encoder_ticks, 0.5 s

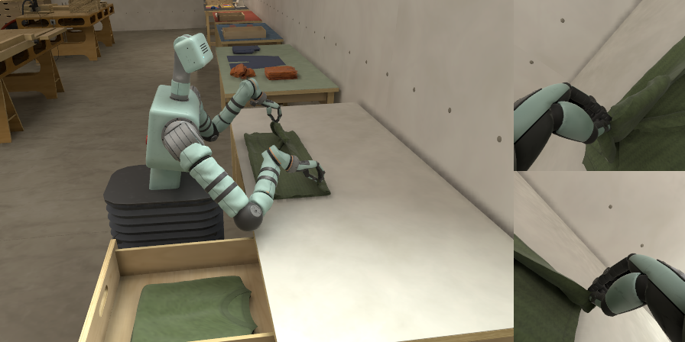R joints 44 35 -43 120 21 -96 92, 552 -104 861, 47 0 -88, 88 1 47, 0, tips 12 38 102, 18 46 105, 5 46 105. L joints 21 39 27 125 83 -121 50, 471 399 922, 12 0 -99, -99 -1 -12, 0, tips 14 -38 102, 19 -46 105, 7 -44 104. Torso joints 187. Base. Camera 177 -1463 1594, 10 89 -44, 99 -12 -2
2545,2449,1553,3408,2292,952,3091,0,12,38,102,18,46,105,5,46,105,2288,2488,2350,3469,2991,668,2616,0,14,-38,102,19,-46,105,7,-44,104,187,0,0,2048

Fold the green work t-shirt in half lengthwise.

2518,2453,1535,3425,2240,964,3106,0,17,66,84,16,23,92,4,35,98,2179,2382,2401,3548,2902,770,2486,0,17,-67,84,15,-23,92,4,-35,98,188,0,0,2048
